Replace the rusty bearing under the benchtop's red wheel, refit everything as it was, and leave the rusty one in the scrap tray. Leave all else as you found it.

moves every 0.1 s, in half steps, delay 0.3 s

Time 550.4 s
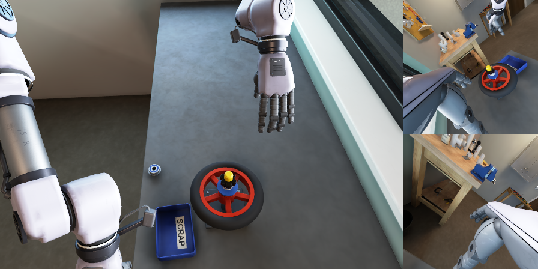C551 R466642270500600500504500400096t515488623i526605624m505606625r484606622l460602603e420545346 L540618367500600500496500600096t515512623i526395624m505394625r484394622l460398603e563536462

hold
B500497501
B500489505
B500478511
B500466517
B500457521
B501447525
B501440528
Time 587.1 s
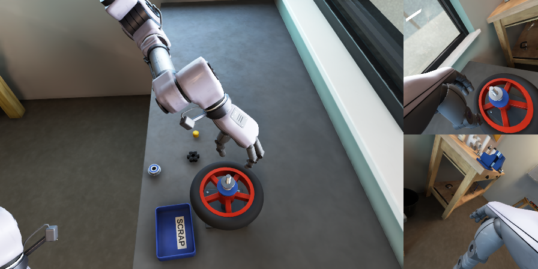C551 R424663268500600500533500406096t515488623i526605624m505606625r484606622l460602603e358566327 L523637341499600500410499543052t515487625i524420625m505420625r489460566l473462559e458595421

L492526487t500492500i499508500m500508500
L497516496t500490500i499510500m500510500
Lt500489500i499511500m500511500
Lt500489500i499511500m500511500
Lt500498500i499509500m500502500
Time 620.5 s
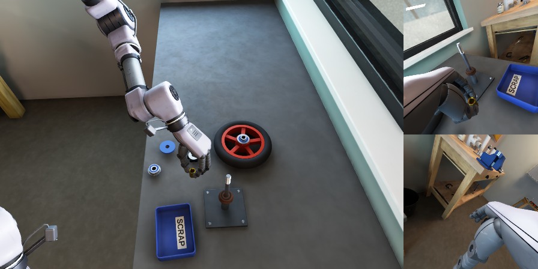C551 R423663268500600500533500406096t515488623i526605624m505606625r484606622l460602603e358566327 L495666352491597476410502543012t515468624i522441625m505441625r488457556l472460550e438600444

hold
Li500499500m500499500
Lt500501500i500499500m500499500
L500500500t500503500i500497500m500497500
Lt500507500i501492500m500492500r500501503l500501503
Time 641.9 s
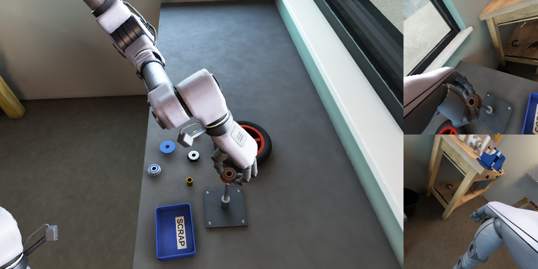C551 R423663268500600500533500406096t515488623i526605624m505606625r484606622l460602603e358566327 L519636333488599503411488543029t515475624i523430625m505431625r488457555l472460551e459594411

Lt505467487i499517495m500516494
Lt503474492i499513497m500512496
L498506502t501491498i500504499m500504499
L498504502t500501500i500499500m500499500
L498502500502500498500
L498502500499500496500i500499500m500499500
L498502500499500492500t500500499
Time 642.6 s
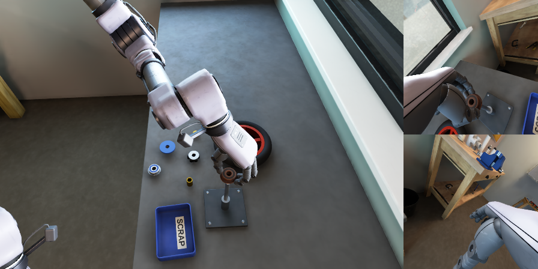C551 R423663268500600500533500406096t515488623i526605624m505606625r484606622l460602603e358566327 L519636333487599503411488543031t515476624i523430625m505430625r488457555l472460551e459594411

L498502502498500488500t500502500i500497500m500497500
L496506503498500486500t500508500i501493500m500493500r500501503l500501502
L496512503496500487500m500494500r500503506l501502505
L496516501496500490500t501506500i500497500m500497500r500502507l501503506
L498516498t501498500i500502500m500502500r500502508l500502507
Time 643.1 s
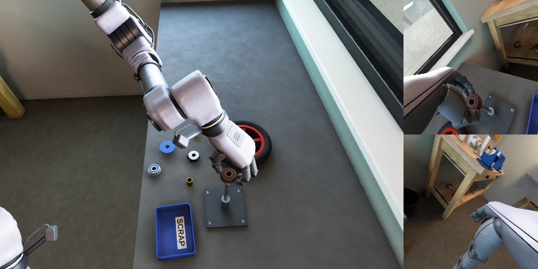C551 R423663268500600500533500406096t515488623i526605624m505606625r484606622l460602603e358566327 L519636333495600502410495543040t514480624i523425625m505426625r488457556l472460551e456596413

L500514500500500498500t500494500i500505500m500505500
Lr500500503l500500502
L500504500t500496500i500504500m500505500
Lt500497500i500504500m500504500
Li500504500
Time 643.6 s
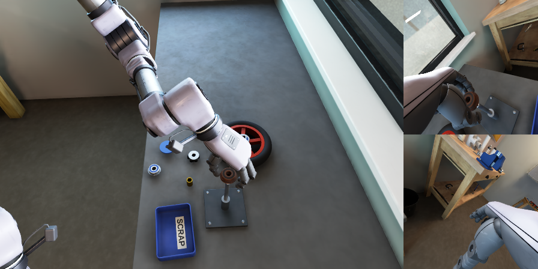C551 R423663268500600500533500406096t515488623i526605624m505606625r484606622l460602603e358566327 L518640333500600500410500543039t515480624i523426625m505427625r489460566l473463560e453598414

Lt500497500
Lm500502500
Lt500501500m500501500
L500496500500500498500t500499500
L500492500497500494500t501489498i500506499m500505498r500500498l500500499
L500492500t502479495i499510498m500510497r500500497l500500497
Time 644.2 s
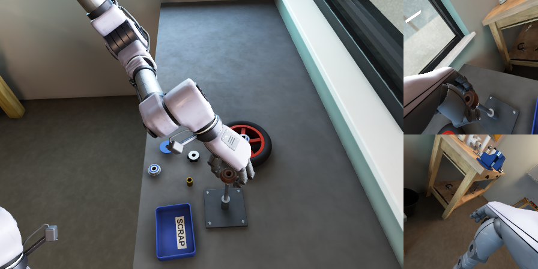C551 R423663268500600500533500406096t515488623i526605624m505606625r484606622l460602603e358566327 L518640333500600500410500543030t515477624i522431625m505431625r489460566l473463559e453598413

L502490500t502479494i499510498m500509497r500500497
L504486497t500503501i500498500m500496501r500500502l500500501
L506482497m500494501
L506480497t499504501m500494501
L504484497
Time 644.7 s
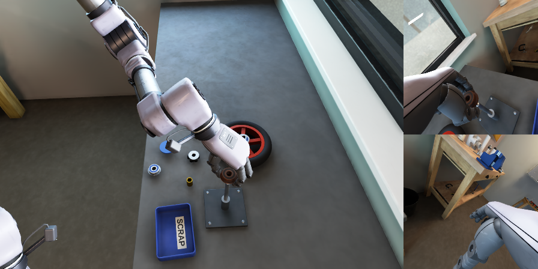C551 R423663268500600500533500406096t515488623i526605624m505606625r484606622l460602603e358566327 L518639333502600499410502543024t515472623i522432625m505435624r489460563l473463557e453598414

L500490498t500497500i500501500
Lt501494499i500500501
Lt501489498i500502500m500504499r500500499
Lt501485497i500505499m500506498r500500497l500500498
L502502502t501484497i500506498m500506498
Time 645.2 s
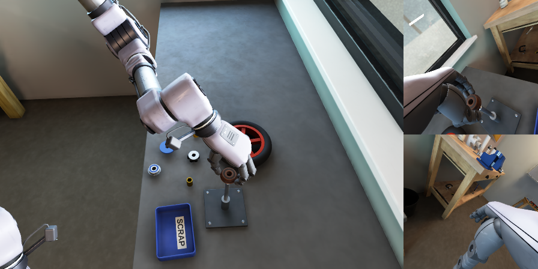C551 R423663268500600500533500406096t515488623i526605624m505606625r484606622l460602603e358566327 L518636332503600499410503543036t515480625i523429626m505428626r489460566l473463559e453598414

L500508502r500500497l500500497
L500516502500500502500t502481496i500506499m500506499r500500497
L500524502t503468490i499511497m500512496l500500498
L500528502t505457482i499518495m500518493r500500497l500500498
L497526505t506455481m500516494l500500498
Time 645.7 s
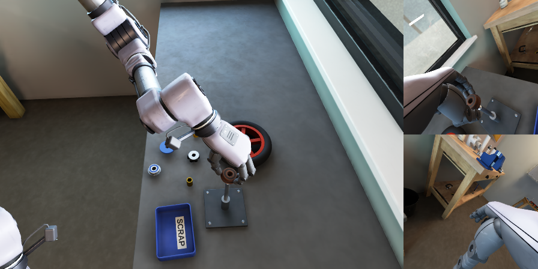C551 R423663268500600500533500406096t515488623i526605624m505606625r484606622l460602603e358566327 L518636332503600498410503543032t514478625i522431625m505431625r489460563l473463557e453598414

Lt506456481i499516495r500499497l500499498
Ll500499498
Lr500499498l500499498
L497522505t504466489i499512497m500511497
L498514502t501488498i500504499m500504499r500500501l500500501
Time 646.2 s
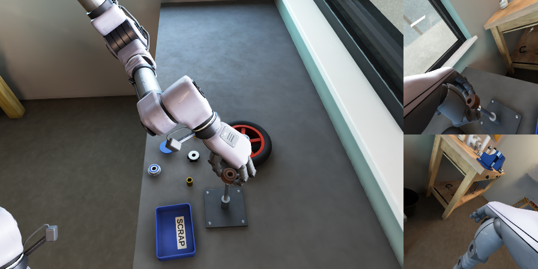C551 R423663268500600500533500406096t515488623i526605624m505606625r484606622l460602603e358566327 L519637332504600497410505543029t514477625i522433624m505433622r488459558l473462553e453598415

L500506502t500500499i500499500m500500501
L498502502t500500499m500499500
L498502502t500499500i500499500
L497502505t500499500i500499500m500499500
Lt500501500i500497500m500497500
L497506505t500506500i501492501m500491502r500501502l500501502
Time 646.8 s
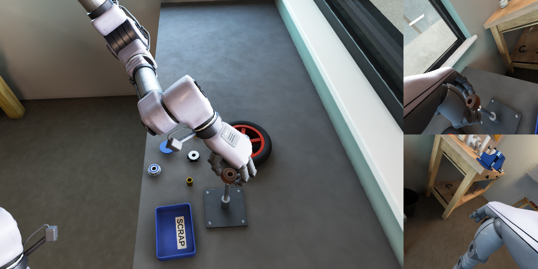C551 R423663268500600500533500406096t515488623i526605624m505606625r484606622l460602603e358566327 L519637332503600498410503543034t514481624i522432624m505432623r488459558l473462553e453598414

L498508502t501507500i501489501m500487502r500501505l500501504
L498512500t501504500m500489502r500501505l500501504
L500512498t501500500i500498500m500496501r500500505l500500503
L500514500i500502500m500502501r500500503l500500502
L500510500m500504500
